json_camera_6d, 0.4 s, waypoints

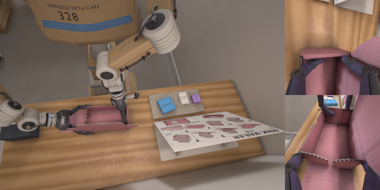R -263 123 704, 76 11 64, 18 91 -37, 116, tips 0 -69 146, 0 64 148. L -85 107 695, 11 72 68, 21 65 -73, 40, tips 0 29 146, 0 -28 146. Base. Camera 754, 7 -38 -92
{"right": {"position": [-0.263, 0.123, 0.704], "rotation": [0.619, -0.397, -0.677, 0.178, 0.911, -0.371], "gripper": 0.116, "thumb": [0.000, -0.069, 0.146], "index": [0.000, 0.064, 0.148]}, "left": {"position": [-0.085, 0.107, 0.695], "rotation": [0.971, -0.223, 0.081, 0.211, 0.655, -0.726], "gripper": 0.040, "thumb": [0.000, 0.029, 0.146], "index": [0.000, -0.028, 0.146]}, "base": [0.000, 0.000, 0.000]}

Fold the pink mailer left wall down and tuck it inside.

{"right": {"position": [-0.260, 0.122, 0.706], "rotation": [0.620, -0.352, -0.701, 0.095, 0.921, -0.379], "gripper": 0.100, "thumb": [0.000, -0.062, 0.148], "index": [0.000, 0.055, 0.150]}, "left": {"position": [-0.084, 0.107, 0.702], "rotation": [0.968, -0.233, 0.089, 0.226, 0.672, -0.705], "gripper": 0.025, "thumb": [0.000, 0.018, 0.145], "index": [0.000, -0.027, 0.146]}, "base": [0.000, 0.000, 0.000]}
